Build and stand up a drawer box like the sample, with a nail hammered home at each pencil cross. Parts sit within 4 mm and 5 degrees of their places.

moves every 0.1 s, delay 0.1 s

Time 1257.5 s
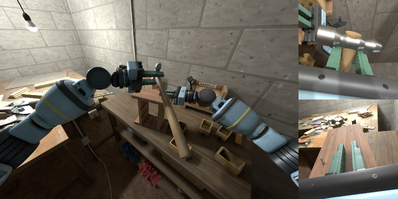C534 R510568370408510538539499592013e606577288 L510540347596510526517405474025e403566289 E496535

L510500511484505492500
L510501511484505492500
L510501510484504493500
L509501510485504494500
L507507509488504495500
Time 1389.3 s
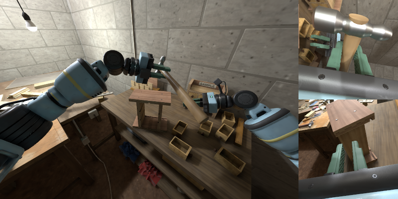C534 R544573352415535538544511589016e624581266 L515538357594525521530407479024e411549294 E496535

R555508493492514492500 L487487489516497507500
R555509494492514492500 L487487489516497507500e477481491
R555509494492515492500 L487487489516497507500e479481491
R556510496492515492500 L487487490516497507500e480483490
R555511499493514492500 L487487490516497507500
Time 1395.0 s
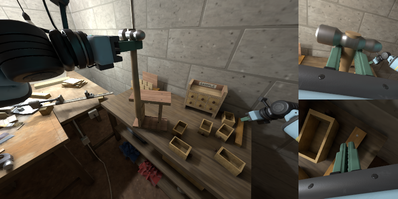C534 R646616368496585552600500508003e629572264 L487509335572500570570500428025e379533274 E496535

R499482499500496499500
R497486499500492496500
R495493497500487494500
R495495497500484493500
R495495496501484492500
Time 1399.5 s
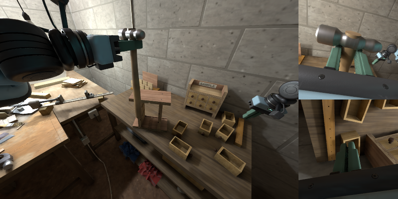C534 R625595351486594531407477530003e636561258 L487509335572500570570499428025e379532274 E496535

R496499495500482494500
R496499495500482494500
R495499495501483494500
R495500495501483495500
R495502493500483495500
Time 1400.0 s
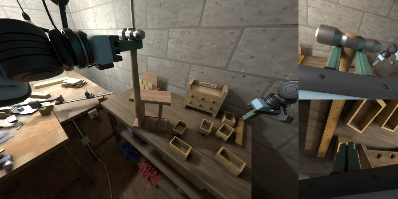C534 R622594348487595528401488497003e636560258 L487509335572500570570499428025e379532274 E496535

R495505491500482495500
R495507490501482495500
R494509489501482496500
R494510488500482496500
R494510488500482495500
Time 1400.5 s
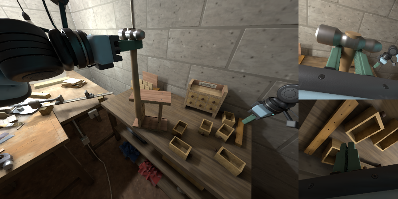C534 R619598343487596525407497464003e638560254 L487508335572500570570500428025e379532274 E496535

R494510488501482495500
R494510488501482496500
R495509488500482496500
R494510489500482496500
R494510489501483496500
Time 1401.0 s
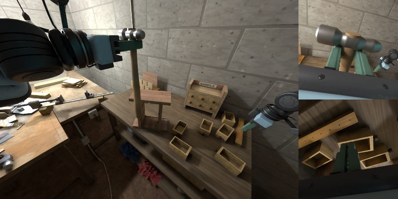C534 R616603337488597522424505435003e639558249 L487508335572500570570500428025e378532274 E496535

R494509488501482495500
R495506491500482496500
R497503494500482496500
R497501496500482497500
R497500497500482497500
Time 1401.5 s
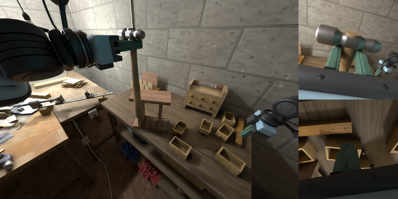C534 R613607332489598519451511414003e640557247 L487509335572500570570499428025e379532274 E496535

R497499498500482497500
R497498498500482496500
R498499498500482496500
R498499498500483497500e500497501
R499499499500489498500
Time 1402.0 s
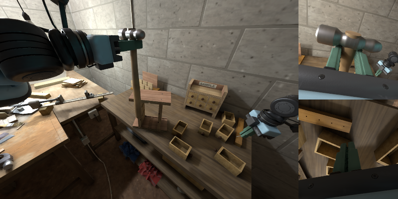C534 R612607331489598515483513402003e640558249 L487509335572500570570500428025e379532274 E496535

R499499500
hold
hold
R499500499500493499500
R498499498500485498500
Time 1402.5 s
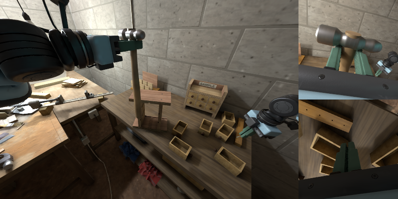C534 R612607331490598514491513401003e639558249 L487509335572500570570499428025e379533274 E496535

R498498498500482497500
R498498498500482496500
R497499498500482496500
R497499498500481497500
R498499497500482497500
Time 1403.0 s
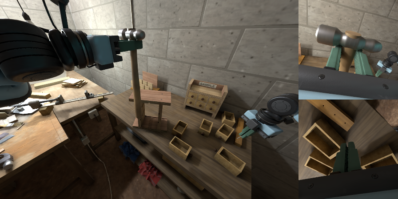C534 R610606330492599511525513404003e639559251 L487509335572500570570500428025e379532274 E496535

R498499498500482497500
R497499498500482497500
R497499497500482497500
R497501496500481497500
R498504495500481498500
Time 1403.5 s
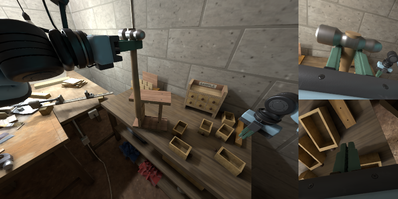C534 R609605328494599508557510418003e639559251 L487509335572500570570500428025e379532274 E496535

R498506494499482499500
R497506493499482499500
R496506493499482498500
R497507493499482498500
R497507493499481498500
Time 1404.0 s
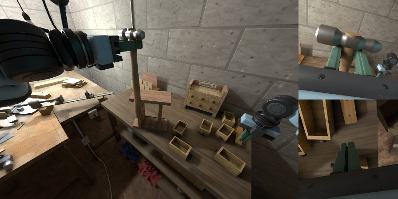C534 R607609325495600505582507443003e639559251 L487509335572500570570500428025e379532274 E496535

R497506493500481499500
R497505494500482499500
R498506494499482498500
R498507493499482498500
R497506493499482499500
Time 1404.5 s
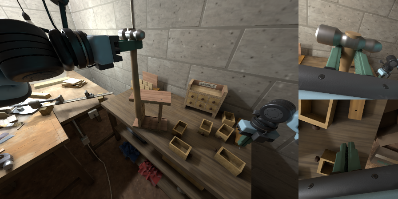C534 R606612322497600502597504474003e639559250 L487509335572500570570500428025e379532274 E496535

R497505493499482499500
R497506494499483498500
R498507495499485498500
R498509495499488499500
R499513497500493500500
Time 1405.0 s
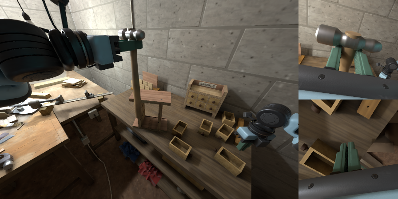C534 R604616319499600500600501505003e639560249 L487509335572500570570499428025e379532274 E496535

R500515499500497500500
R500513503
R500510505
R499508506
R499507505
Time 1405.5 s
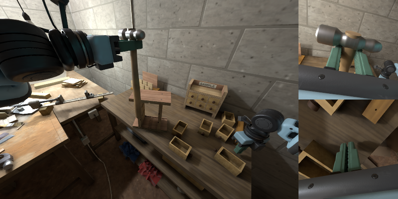C534 R604622320499600500600501510003e638563251 L487509335572500570570499428025e379532274 E496535

R500508504
R500508503
hold
hold
hold
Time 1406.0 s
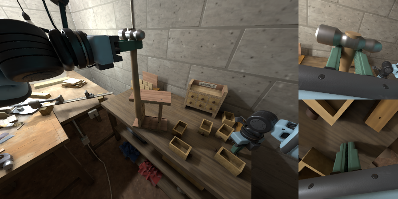C534 R604625321499600500600501509003e637565252 L487509335572500570570499428025e379532274 E496535

R500500501500500500510
hold
hold
hold
R500499499
hold
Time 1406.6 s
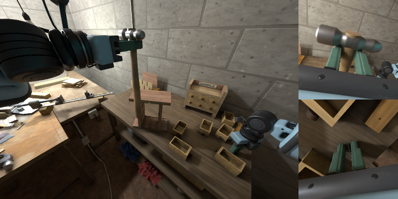C534 R604625322499600500600501509013e637565252 L487509335572500570570500428025e379532274 E496535

R500500498
R501500495
R501500492
R501500491
R501500493
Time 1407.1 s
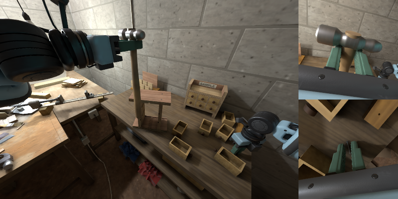C534 R604625319499600500600501510013e638563250 L487509335572500570570500428025e378532274 E496535

hold
hold
hold
R500501500
hold
R500502500
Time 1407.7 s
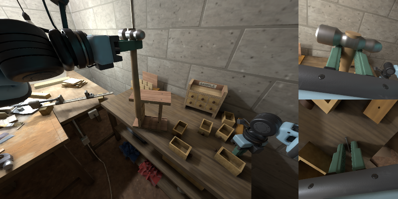C534 R604626318499600500600501509013e639563249 L487509335572500570570500428025e379532274 E496535

hold
R500502500
hold
R500502499
R500502499
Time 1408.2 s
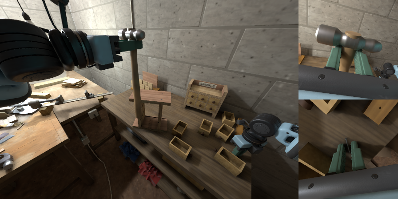C534 R604627318499600500600501509013e639563249 L487509335572500570570500428025e379532274 E496535

R500502500
R500503500
R500503500
R500500500 L500500500
R500500500500500500500
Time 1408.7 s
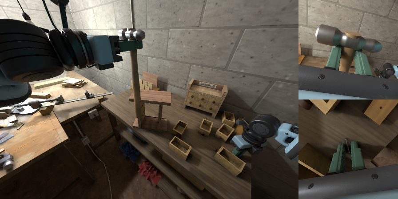C534 R605627318500600500600500509013e639563249 L487509335572500570570500428025e379533274 E496535

hold
hold
hold
hold
R500500500500500500487
hold
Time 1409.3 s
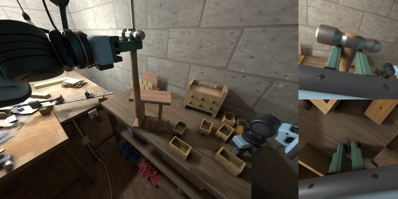C534 R604627318500600500600500509005e639563249 L487509335572500570570499428025e378533274 E496535

hold
hold
hold
hold
R500490499 L500501500497502499500
R499478500501500500500 L499504501493504499500
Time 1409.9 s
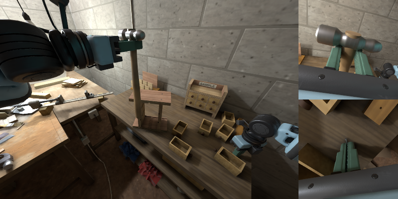C534 R604627318500600500600500509001e639562249 L487509335572500569569499428025e378532273 E496535

R494468502503500500500 L498505502489505498500
R487463503505500501500 L497507502486507497500
R478460506508499502500 L496507503485508497500
R471460508510498502500 L496507503485508497500
R468460509511498503500 L497507503484508496500
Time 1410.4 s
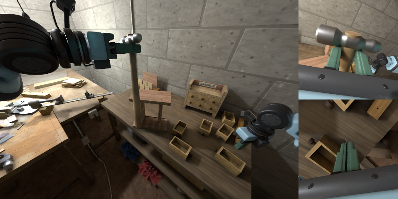C534 R597608320498599510599501510001e639559250 L486513336580512559560478423025e376528270 E496535

R468460509512499503500 L497508503483508496500
R468461509512499503500 L497508502483508496500
R467461508512498503500 L497507501484508496500
R468460508512498503500 L496507501484508496500
R468460509512499503500 L496507502484509496500
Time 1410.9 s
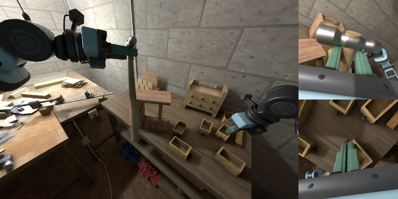C534 R580586324492595532599503514001e636560257 L484517338589522541546450426025e378535274 E496535

R468460509512499503500e486500527 L497507502484509496500
R468459509512498502500e485497529 L496507502484508496500e510518511
R468459508512498502500 L496506501483508496500e513523513
R467459507512499503500 L496507502483508497500e516525514
R468459508512499503500 L496506502484508497500e517521513
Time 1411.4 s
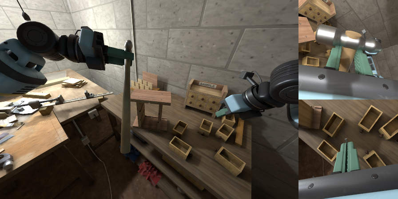C534 R563564329487585552598504517001e627559273 L482522339595524518530426440025e384546280 E496535

R469461508511498503500e482483526 L496506502484508496500e516518511
R471464507510498503500e484480522 L496505502483508496500e517516510
R475467506510499502500e483483519 L496506502483508496500e517516510
R480473505508499502500e487484514 L496505502484508496500e518514509
R485480504506499501500e493484507 L496506503484508496500e519514509
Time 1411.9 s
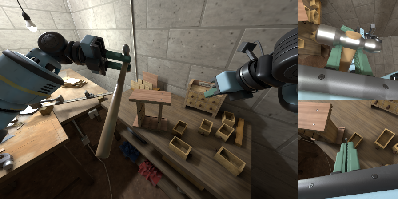C534 R547545332482572567598505521001e618550285 L480525340598520496517409463025e393555286 E496535

R491488502e497489503 L496504502484508496500e519512509
R497496500501500501500 L496505502484508497500e519511508
L496505502485508497500e519510507
L497503502486507497500e515506505
L497502501489505498500
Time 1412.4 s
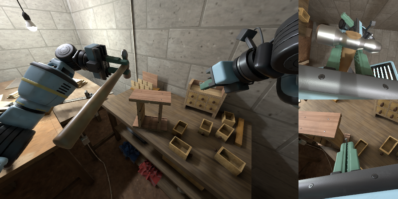C534 R544540333481569569598506521001e617547286 L477528341597509477507401489025e403561290 E496535

L497502501491504498500
Le507504502
hold
L501499500500500500500
hold
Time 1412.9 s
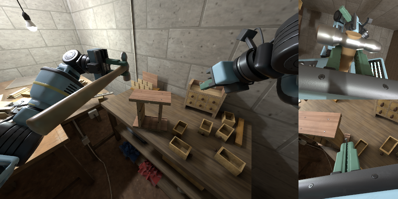C534 R544540333481569569598506521001e617547285 L476529341596504472504400499025e406562291 E496535

B501500500
B510499501
B525498502
B537498504
B541498504
